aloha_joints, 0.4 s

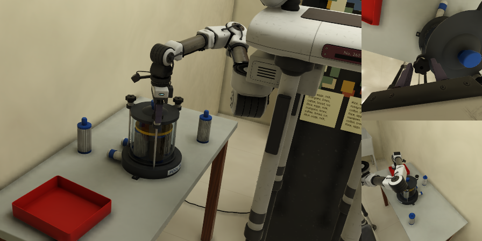R joints 68 108 -77 139 -69 84 41, 542 32 258, 1 0 -100, 53 -85 0, 47. Torso joints 664. Base. Camera -6 1224 880, 32 -84 -43, -91 -40 9
[1.179, 1.887, -1.349, 2.429, -1.207, 1.471, 0.709, 0.43, 0.664, 0.000, 0.000, 0.000]

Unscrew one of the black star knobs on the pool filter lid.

[1.175, 1.893, -1.350, 2.427, -1.202, 1.472, 1.662, 0.43, 0.663, 0.000, 0.000, 0.000]
